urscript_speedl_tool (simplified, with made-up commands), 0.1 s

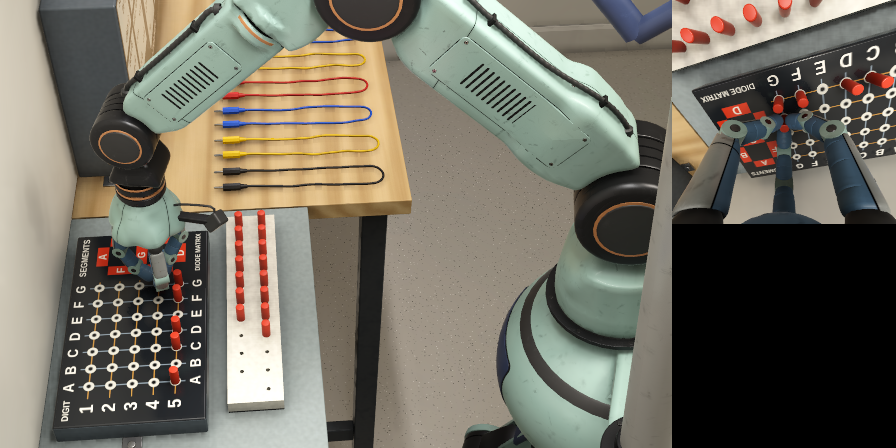R -227 984 863, 0 100 0, -65 0 -76, 5, tips 0 -10 145, 9 5 145, -9 5 145. Base. Camera 1036, 0 72 70, 100 -1 0

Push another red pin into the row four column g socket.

speedl(in_tool([0.001, 0.000, -0.014, 0.00, 0.00, 0.00]), a=5)
rq_move(240)
set_thumb([0.000, 0.000, 0.000])
set_index([0.000, 0.000, 0.000])
set_middle([0.000, 0.000, 0.000])
set_base([0.000, 0.000, 0.00])
